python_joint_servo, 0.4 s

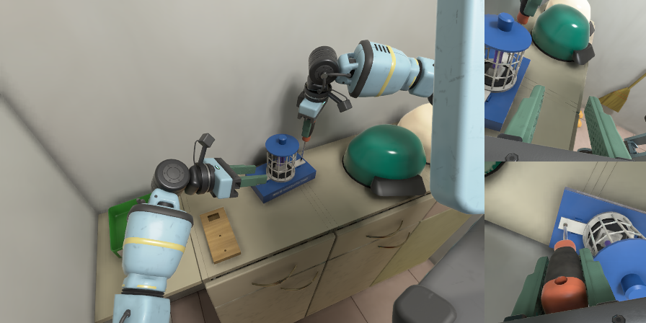R joints 119 27 -91 74 -87 93 -156, 593 -174 193, 9 -2 -100, -39 92 -6, 31. L joints 90 38 -63 83 134 -70 -51, 523 76 220, -18 -91 -36, -97 10 24, 44. Torso joints 468. Base. Camera 176 323 690, 61 -37 -71, -57 -82 -6
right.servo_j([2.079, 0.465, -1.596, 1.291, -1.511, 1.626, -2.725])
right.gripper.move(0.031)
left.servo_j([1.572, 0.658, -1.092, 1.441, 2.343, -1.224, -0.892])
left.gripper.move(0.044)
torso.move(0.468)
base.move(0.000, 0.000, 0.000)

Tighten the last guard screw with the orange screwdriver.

right.servo_j([2.072, 0.466, -1.596, 1.293, -1.516, 1.620, -2.284])
right.gripper.move(0.000)
left.servo_j([1.571, 0.657, -1.092, 1.438, 2.343, -1.225, -0.893])
